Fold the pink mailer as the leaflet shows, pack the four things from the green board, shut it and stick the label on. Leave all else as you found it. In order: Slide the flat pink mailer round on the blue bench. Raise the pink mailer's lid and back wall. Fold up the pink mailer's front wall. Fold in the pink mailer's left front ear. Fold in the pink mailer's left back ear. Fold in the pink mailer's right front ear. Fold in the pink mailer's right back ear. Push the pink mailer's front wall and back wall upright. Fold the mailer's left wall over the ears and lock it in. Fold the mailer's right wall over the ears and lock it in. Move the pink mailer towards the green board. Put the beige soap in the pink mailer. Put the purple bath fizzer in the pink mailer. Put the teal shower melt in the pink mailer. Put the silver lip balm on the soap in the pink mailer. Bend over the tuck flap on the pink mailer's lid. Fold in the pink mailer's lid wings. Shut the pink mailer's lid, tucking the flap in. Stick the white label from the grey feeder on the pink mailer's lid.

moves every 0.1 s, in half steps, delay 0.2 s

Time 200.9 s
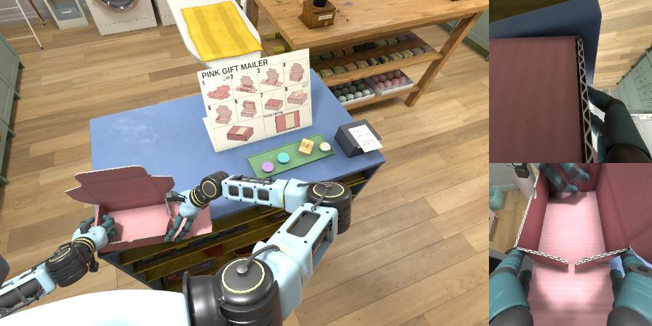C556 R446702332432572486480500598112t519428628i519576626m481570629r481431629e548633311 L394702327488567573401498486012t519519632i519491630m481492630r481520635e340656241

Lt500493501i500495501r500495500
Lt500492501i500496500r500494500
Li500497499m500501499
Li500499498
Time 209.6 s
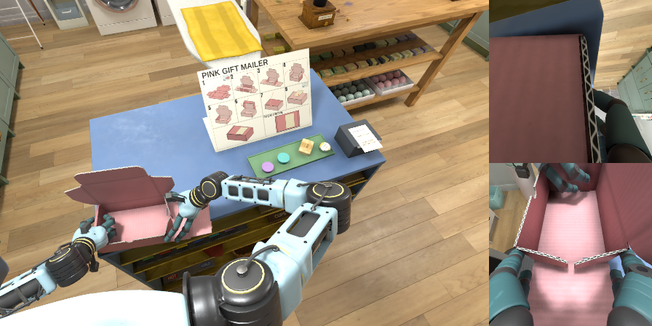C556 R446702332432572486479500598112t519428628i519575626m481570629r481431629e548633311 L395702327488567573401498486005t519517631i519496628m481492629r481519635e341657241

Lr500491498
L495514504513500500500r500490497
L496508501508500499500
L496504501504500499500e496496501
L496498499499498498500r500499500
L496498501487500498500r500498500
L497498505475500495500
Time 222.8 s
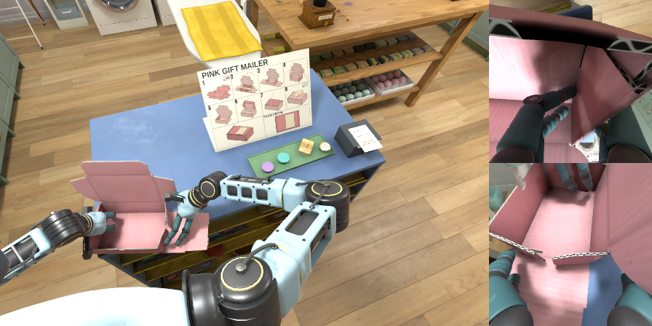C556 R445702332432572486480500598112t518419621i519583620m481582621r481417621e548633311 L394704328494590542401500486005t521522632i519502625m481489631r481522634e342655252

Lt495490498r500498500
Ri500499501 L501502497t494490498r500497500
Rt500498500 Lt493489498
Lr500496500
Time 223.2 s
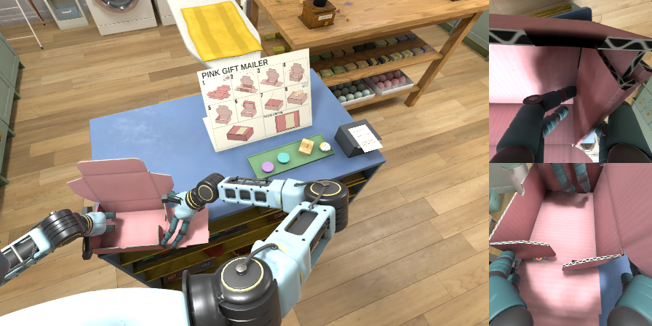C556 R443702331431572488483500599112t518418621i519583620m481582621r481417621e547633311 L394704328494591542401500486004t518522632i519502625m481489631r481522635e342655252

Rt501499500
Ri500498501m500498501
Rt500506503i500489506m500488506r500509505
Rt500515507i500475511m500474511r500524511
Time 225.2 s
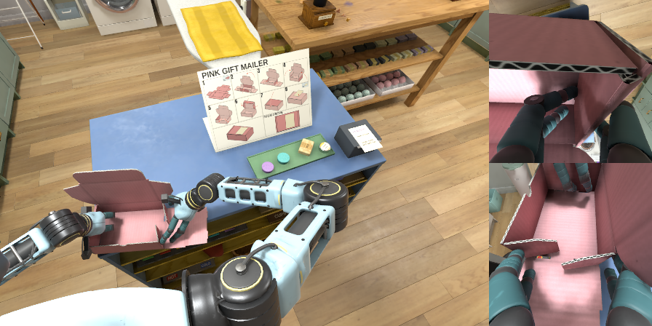C556 R443702331431571487482500598112t517427628i519565631m481562632r481435631e547633311 L394704328494591542401499486005t523524631i519504624m481489631r481524635e342655252

Rm500502500 Lr500491499
R500500500t501504502i500502499m500503499r500498499 Li500508495r500490498
R504498501t501495498i500511495m500513495r500489495
R509498501t501484490i500523487m500524486r500478487
R511496503t501480486i500526483m500527482r500474483
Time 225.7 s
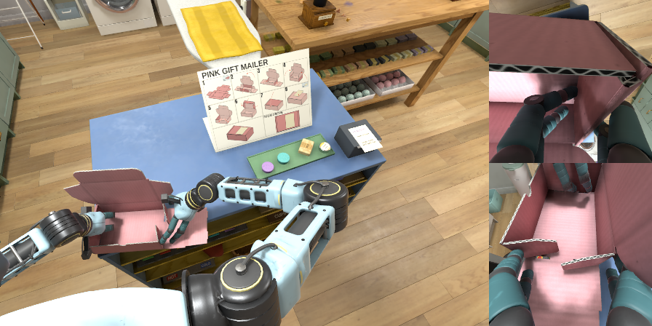C556 R443702331431571487482501598112t518426627i519567630m481565632r481433630e547633311 L394704328494591542401499486004t523524631i519503624m481489631r481522636e342655252

R513496500t500484488i500522483m500520485 Lr500501498
R510496497502502499500t500492493i500512490e506488500 Lr500504498
R506498494i500505496 Lr500507498e497496503
R502498493500504500500 Lr500504498
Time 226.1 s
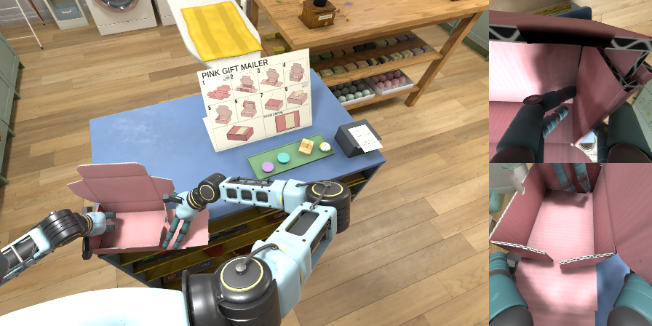C556 R445701331431571488483500599112t518408615i519590617m481590617r481409617e548633310 L394704328494591542401500486004t523522631i519502625m481489631r481521635e342655252

R499498492i500499501 Lr500499498
R499500490500504500500m500501499 Li500510494r500493499
R499500490
R499500492500504500500
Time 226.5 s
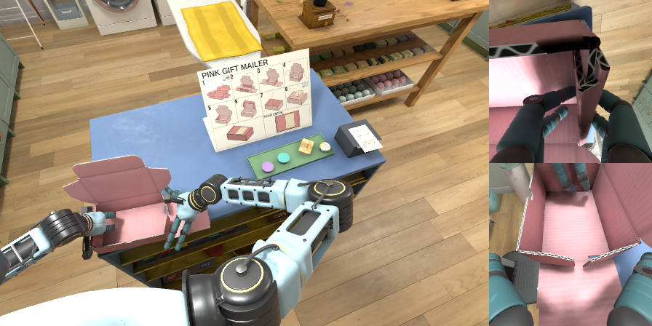C556 R445701330431571490485500599112t518405612i519595613m481593614r481406613e549631310 L394704328494591542401500486004t524522631i519502625m481489631r481527633e342654253

R499498492
R499498492501504502500
R499498490
R499500490501504502500
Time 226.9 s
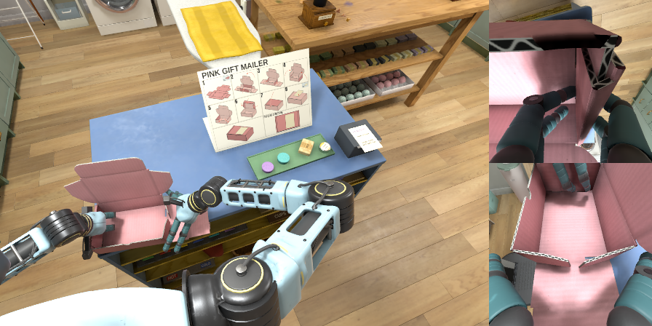C556 R445701329431571491487500599112t518405612i519594613m481593614r481406613e549631310 L394704328494591542401500486004t524522631i519502625m481489631r481525634e342654253

R501500489
R499500492500504500500
R499498492
R499498492500504500500
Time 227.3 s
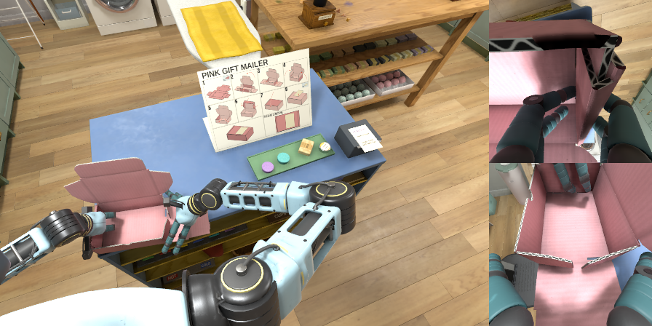C556 R445701328430571492489500599112t518405612i519594613m481593614r481406613e550631309 L394704328494591542401500486004t524522631i519502625m481489631r481525634e342654253

R497500490
R489502491
R481504494
R477504495
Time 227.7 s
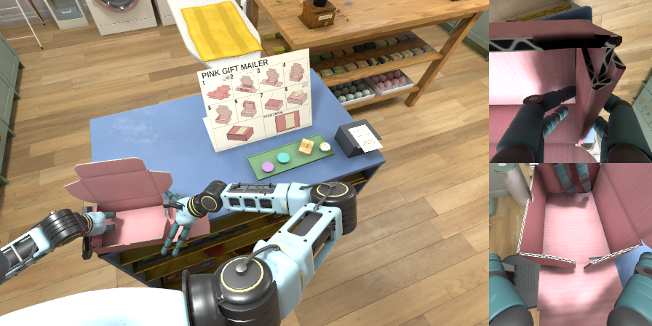C556 R445701327430571493490500600112t518405612i519594613m481593614r481406613e550631309 L394704328494591542401500486004t524522631i519502625m481489631r481525634e342654253

R478502497
hold
R491500497 Lr500496501
Lr500493502
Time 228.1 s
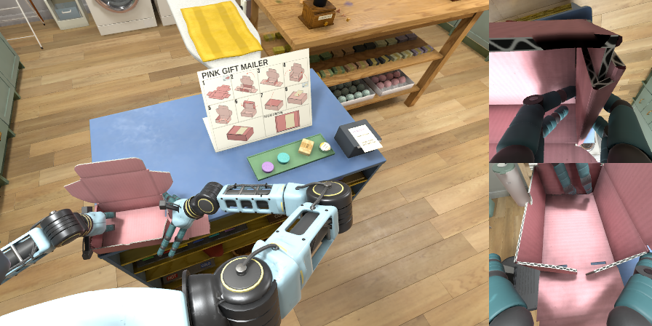C556 R442702326430571494491500600112t518405612i519596612m481593614r481406613e548633310 L394704328494591542401500486004t524522631i519502625m481489631r481525634e342654253

R497500497i500497502
Ri500496503 Lr500492501
Ri500496503 Lr500488499
R497500499i500498501 Lr500486497
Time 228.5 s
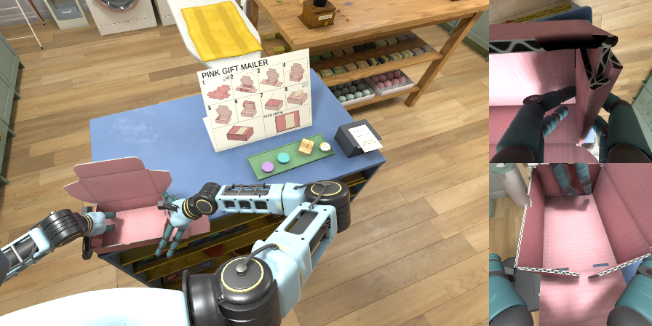C556 R441702326430571494491500600112t518405612i519597611m481593614r481406613e548633311 L394704328494591542401500486004t524522631i519502625m481489631r481525636e342654253

R499500504500494500500
R499500511500490500500i500501499
R501500516500486500500 Lr500499498
R502498518500484500500i500502498 Lt501490497r500501498
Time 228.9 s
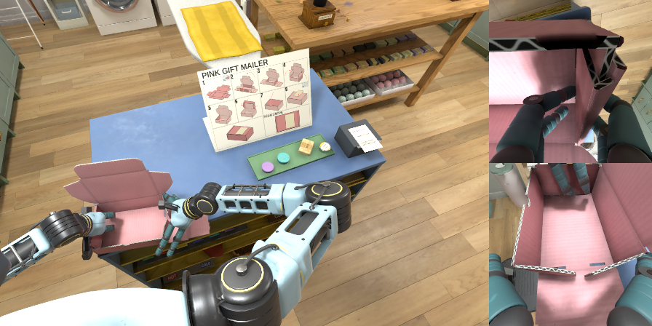C556 R442702327429571495492500600112t518405612i519592615m481593614r481406613e548633310 L394704328494591542401500486004t524522631i519502625m481489631r481523636e342654253

R502498520500486500500i500502498 Lt501489497r500502498
R502498518500488500500i500502498 Lr500498498
R497500511i500503497 Lr500493498
R493500504500494500500 Lr500488498
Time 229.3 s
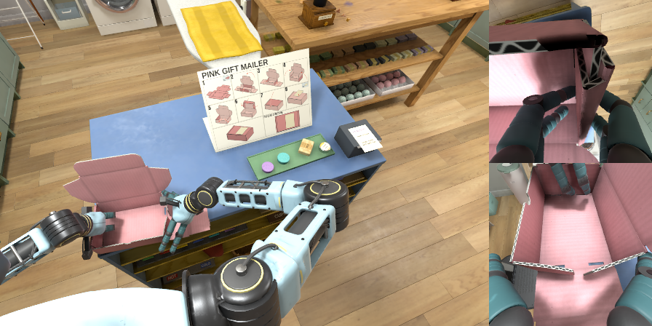C556 R442702330430570489485500599112t518405612i519592614m481593614r481406613e547633311 L394704328494591542401500486004t524522631i519502625m481489631r481527635e342654253

Ri500503497
Ri500504497
Lr500492500
Lr500490500
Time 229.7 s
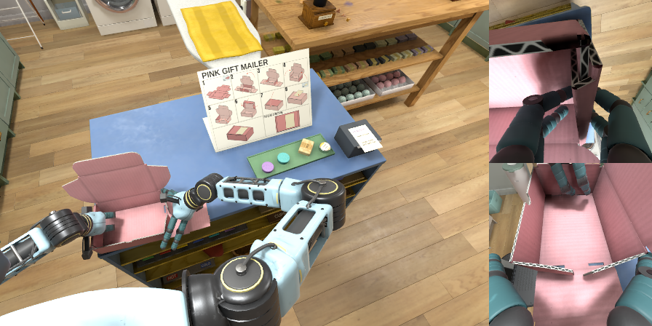C556 R442702331430570487482500598112t518405612i519593614m481593614r481406613e546634312 L394704328494591542401500486004t524521631i519501625m481489631r481526634e342654253

hold
Lr500487499
R497500499t500511508i500498502m500489507r500511507 Lt501489497r500484497
R492500502t500514509m500487508r500513508 Li500512493r500483496
R489500504t500513508m500487508r500512507
